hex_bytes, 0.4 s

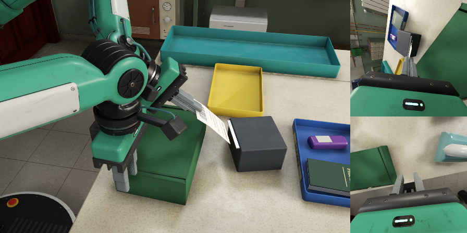R -85 427 367, -1 100 -1, -25 -1 -97, 28. L 44 429 566, 76 64 5, -64 76 -6, 0. Camera 586, 0 63 78, 100 0 0

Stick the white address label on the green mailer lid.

8027FF800800800800BEC7E79424CA89289886DFF8
